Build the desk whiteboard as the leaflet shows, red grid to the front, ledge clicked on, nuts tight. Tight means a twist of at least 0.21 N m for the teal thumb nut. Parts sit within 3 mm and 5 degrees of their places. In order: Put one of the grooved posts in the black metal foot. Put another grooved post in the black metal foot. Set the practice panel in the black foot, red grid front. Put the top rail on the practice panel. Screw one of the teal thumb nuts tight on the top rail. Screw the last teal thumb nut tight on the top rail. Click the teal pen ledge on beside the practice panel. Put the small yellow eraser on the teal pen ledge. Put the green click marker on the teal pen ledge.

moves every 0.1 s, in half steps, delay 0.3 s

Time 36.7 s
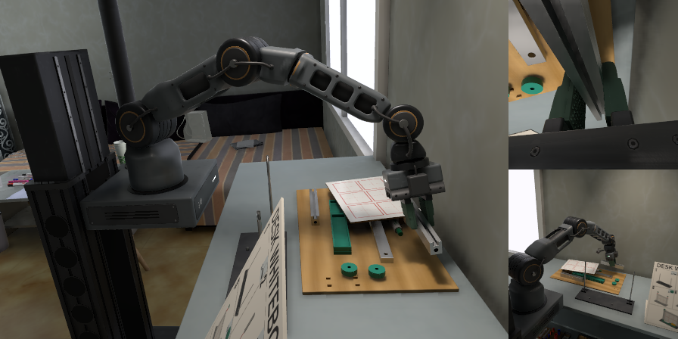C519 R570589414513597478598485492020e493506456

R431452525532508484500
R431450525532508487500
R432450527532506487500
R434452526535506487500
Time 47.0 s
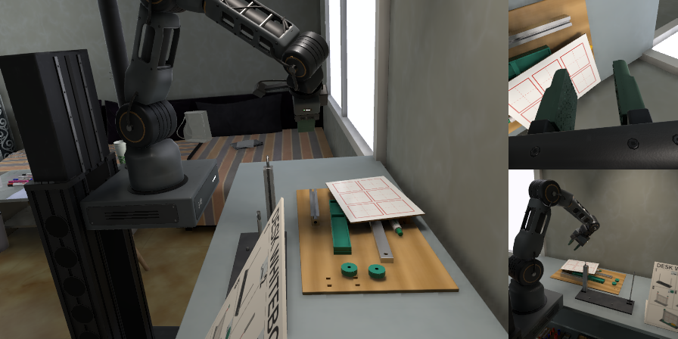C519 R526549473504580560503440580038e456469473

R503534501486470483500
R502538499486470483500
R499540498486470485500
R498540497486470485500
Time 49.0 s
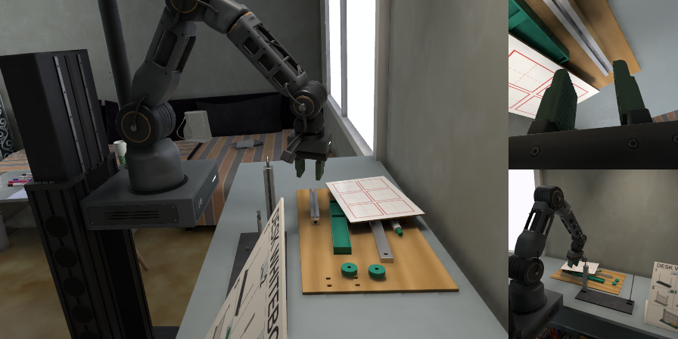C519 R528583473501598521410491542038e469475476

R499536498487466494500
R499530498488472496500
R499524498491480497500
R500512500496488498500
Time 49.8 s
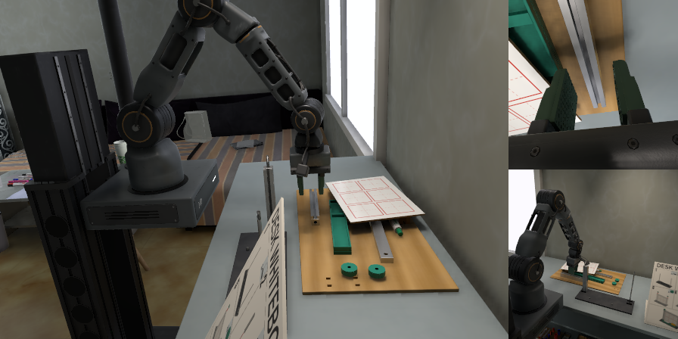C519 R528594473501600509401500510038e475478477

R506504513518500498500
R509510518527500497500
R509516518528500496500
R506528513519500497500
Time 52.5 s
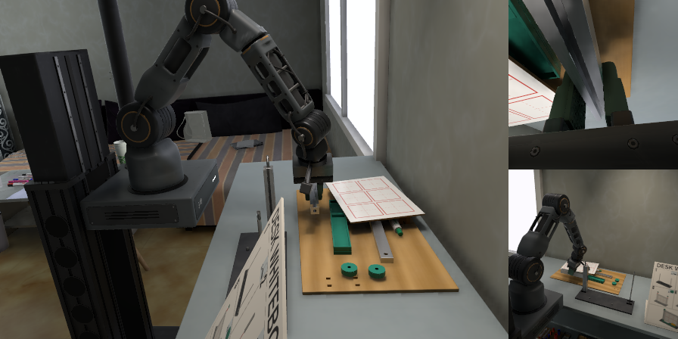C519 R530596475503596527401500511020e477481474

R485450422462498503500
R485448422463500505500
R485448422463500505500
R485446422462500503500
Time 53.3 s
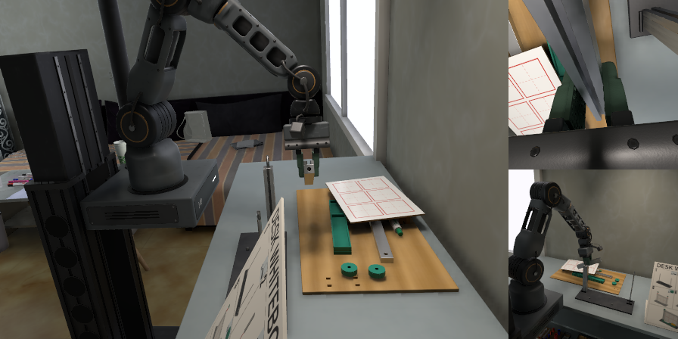C519 R523571443499597477400501510020e460470475

R484444423463500505500
R485444422462500503500
R485444422462500503500
R485442424463500505500
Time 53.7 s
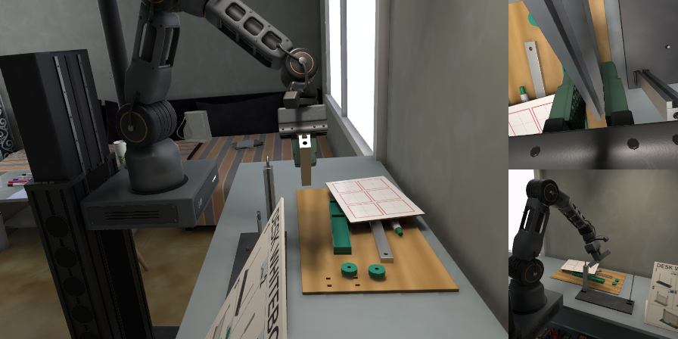C519 R520559427497587451400501508020e455469475

R485442424463500505500
R485442424460500504500
R485442424460500504500
R485442424463500505500
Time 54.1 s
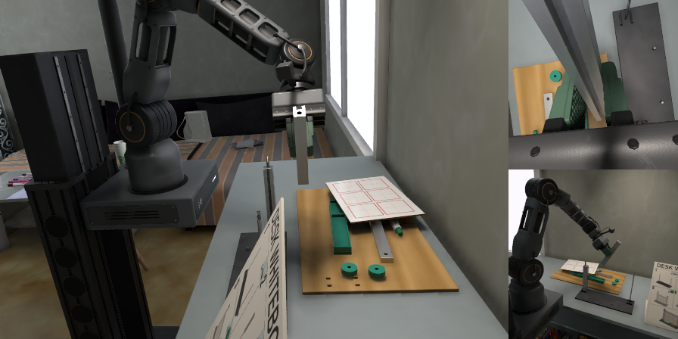C519 R517547410495570429400501508020e453468475

R487444428464498504500
R487452439469498503500
R490464454476500503500
R495480474487500501500
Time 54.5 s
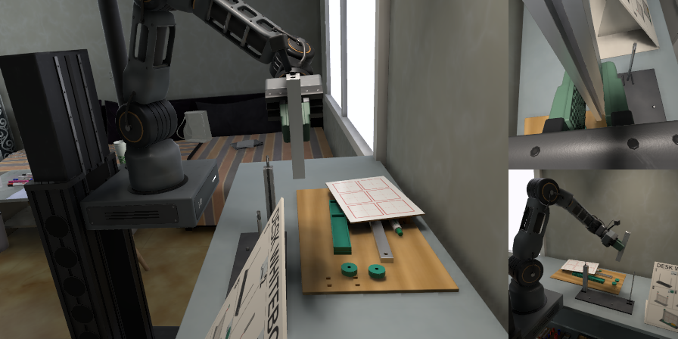C519 R513534393493548412400500508020e452468472

R500494493496500500500
hold
R500500500
R496500498
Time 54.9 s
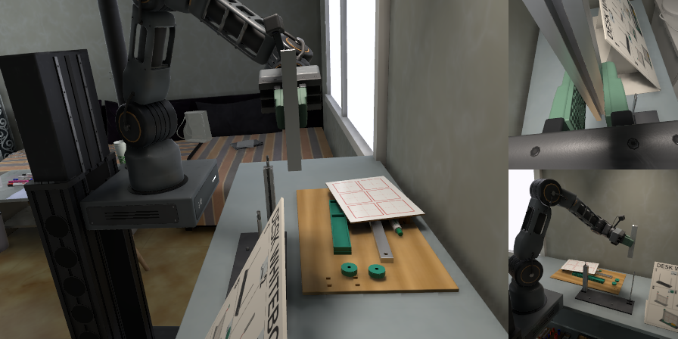C519 R511526383493531405400499507020e453469470

R475500487
R453500478
R434508471
R433518469
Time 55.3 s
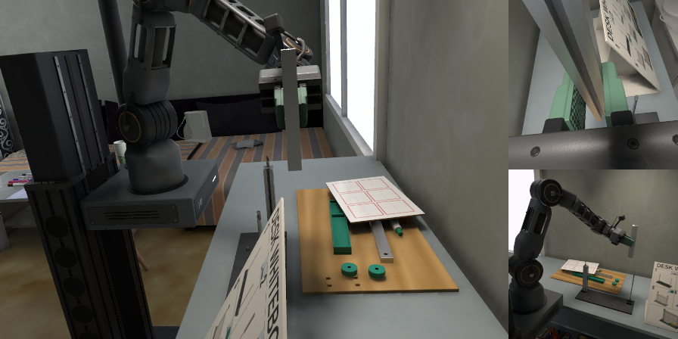C519 R511526383493531405400499507020e453469470

R457532480
R484544494
R500546500
R501540502
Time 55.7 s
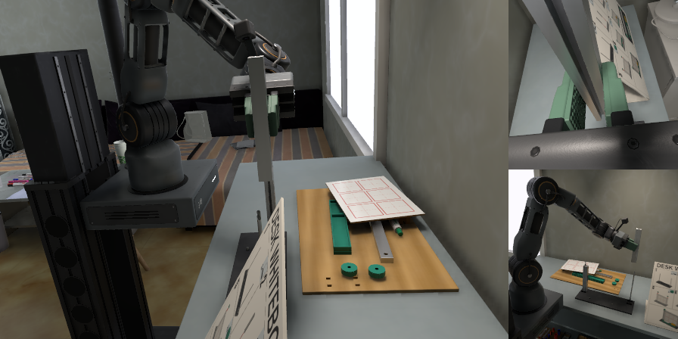C519 R499528377493531405400499507020e447467470

R500530500
R500524500
R500514500
hold
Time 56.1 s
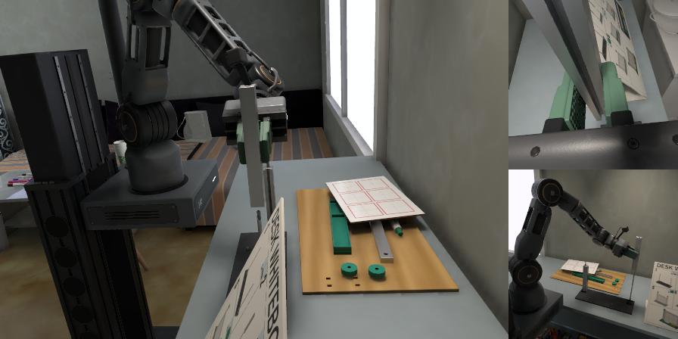C519 R497538377493531405400499507020e450468467

hold
hold
R500504500
R500510500
R500514500
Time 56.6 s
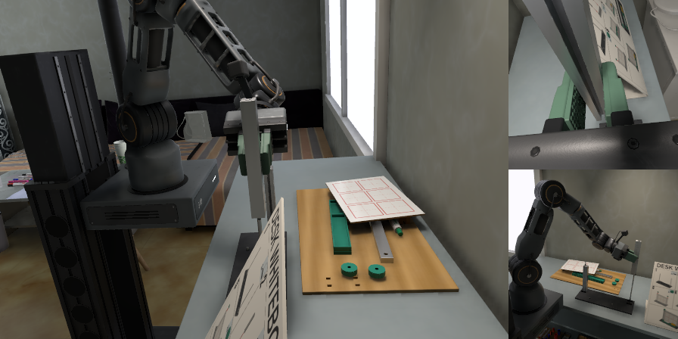C519 R497541377493531405400499507020e452469465

R500512500
hold
R500502500
hold
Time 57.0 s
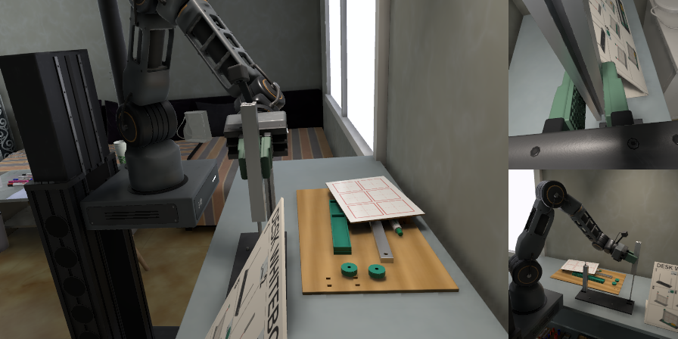C519 R497543377493532405400499507020e453470465

hold
R500524500
R500550500
R502568499
R500576500
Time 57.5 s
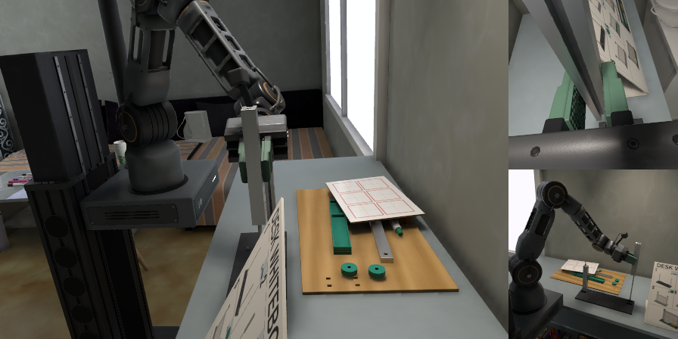C519 R497544377493532405400499507020e453470464

R501580502
R500580500
R500580500
R498578501
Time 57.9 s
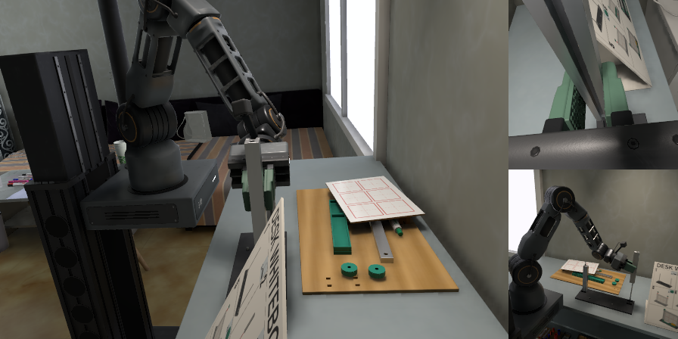C519 R497557376493531405400499508020e460475458

R500572500
R500564500
R500546500
R500530500
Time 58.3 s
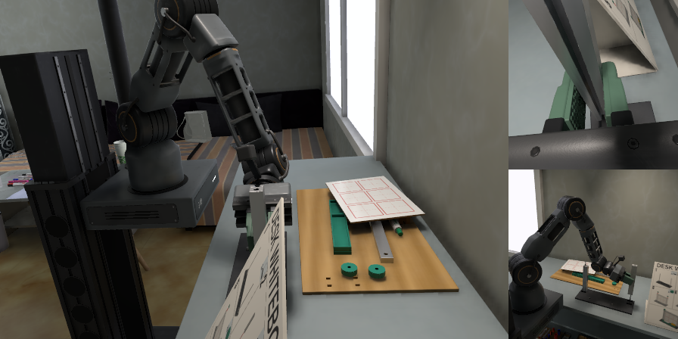C519 R496575377493531405400499508020e470484450

R500520500
R500518500
hold
R500502500
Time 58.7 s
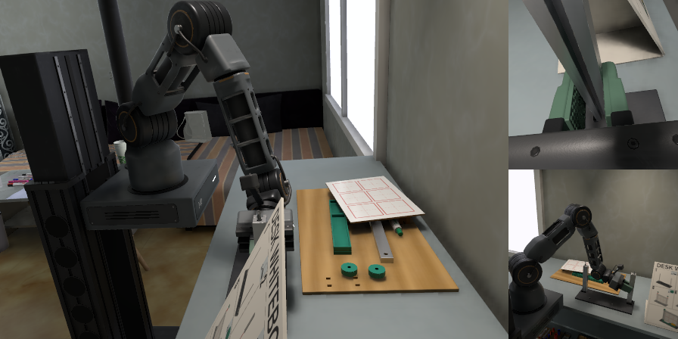C519 R496586376493532405400499508020e475492446

hold
hold
R500502500500500500514
hold
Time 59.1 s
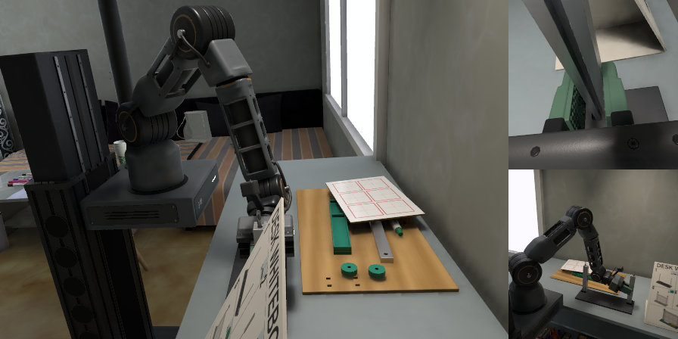C519 R496588377493531405400499508020e476494445

hold
hold
hold
hold
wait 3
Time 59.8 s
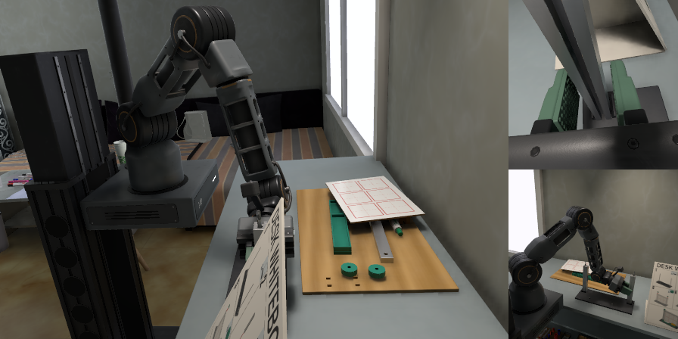C519 R496588376493532405400499508034e476494445

hold
R500474500
R500444500
R498424501
R500416500
R500412500
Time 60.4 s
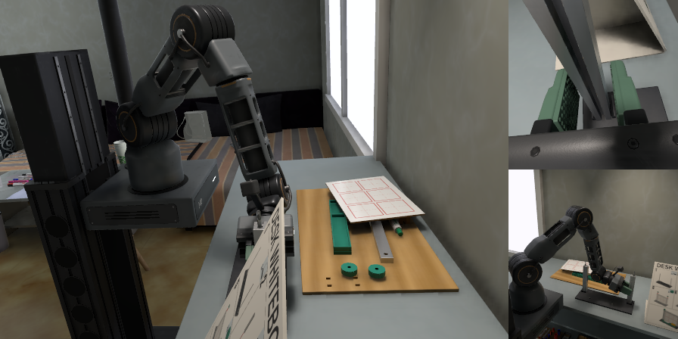C519 R497586376493532405400499508034e475492445

R501410502500500500510
R502410511502500496500
R503414524506498491500
R509428544514494484500
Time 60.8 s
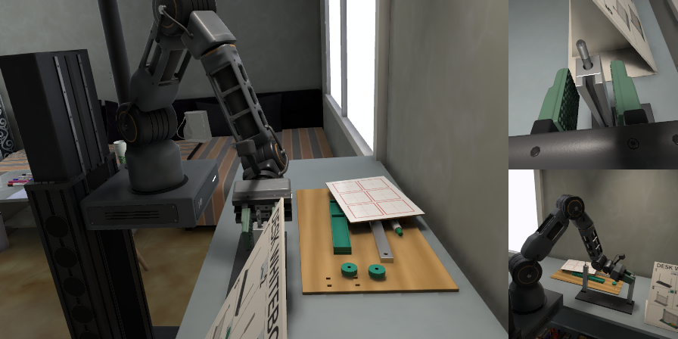C519 R496568376493532405400499507034e466481453

R515446560520490480500
R521468570525486479500
R523488573527484483500
R528500573528484484500
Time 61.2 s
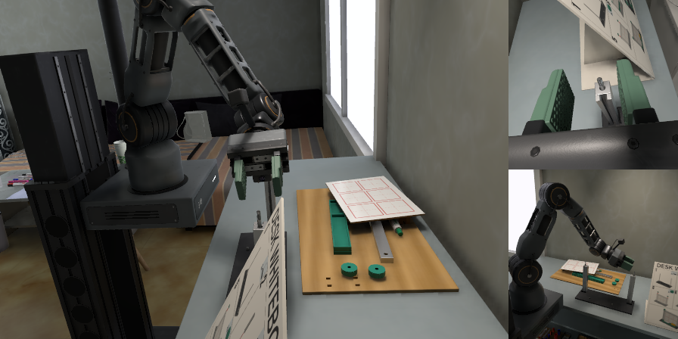C519 R498550382497537407400506505044e454470465

R531506570528482484500
R532508572527480483500
R533510574527480483500
R534512575528480484500
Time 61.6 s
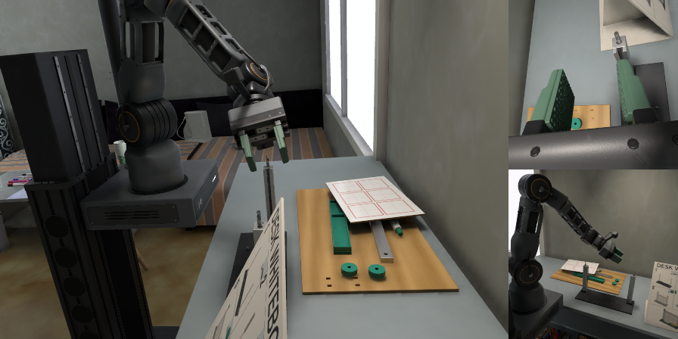C519 R503546398513553417402519497044e442465476

R535512577528478484500
R537510576525478484500
R535512577525478484500
R536512579524476482500
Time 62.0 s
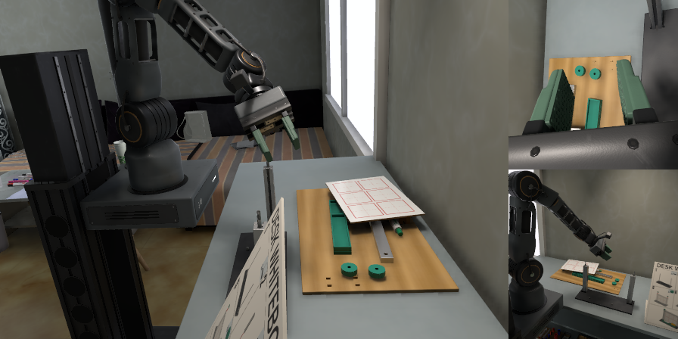C519 R510548414532566432406533488044e435464482

R536510579524478482500
R536510579524478482500
R537510581526478481500
R536510582526478481500
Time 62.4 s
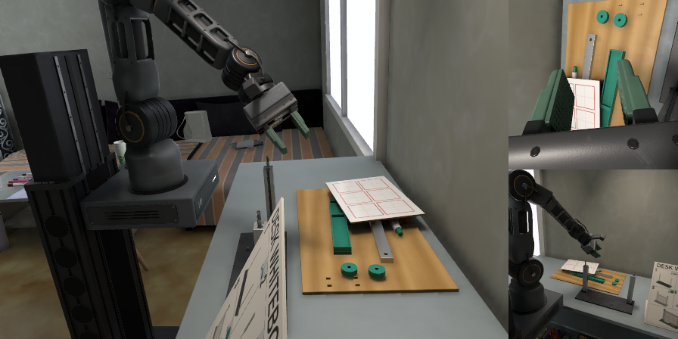C519 R518549431551571452414548480044e430463484

R536510582526478481500
R536512582525480479500
R536512579525482479500
R536514579525484479500
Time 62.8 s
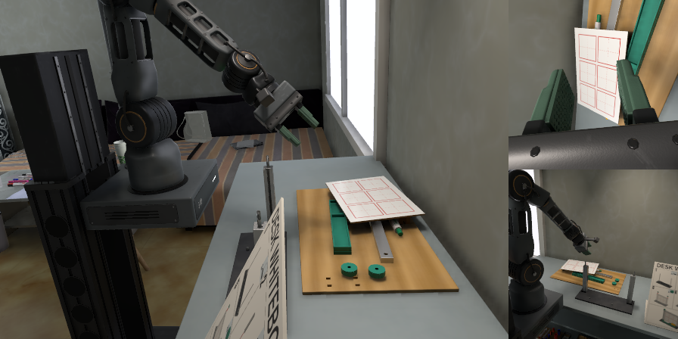C519 R525550449567570474426563477044e429463485

R539520582526484478500
R540532581527488475500
R540546577525494477500
R534568564520500480500
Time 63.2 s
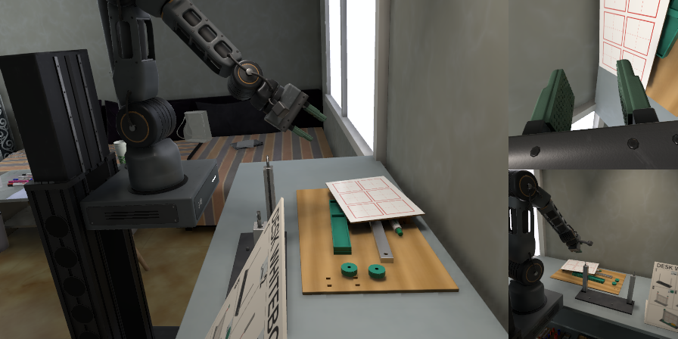C519 R533552466579561497440578481044e434464484

R525588550514504484500
R511600531506508494500
R499602517499508503500
R492586510499506506500
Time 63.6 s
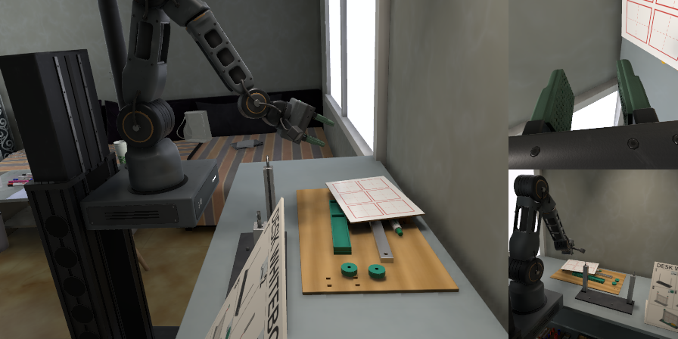C519 R541561482589545510455589493044e452467482

R492566505499504506500
R495536503
hold
hold
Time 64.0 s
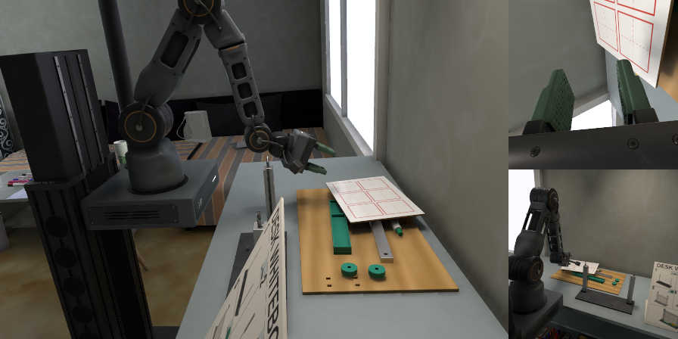C519 R542581487590544506456590497044e474478484

hold
R502520499500502500482
R502540499
R503550501
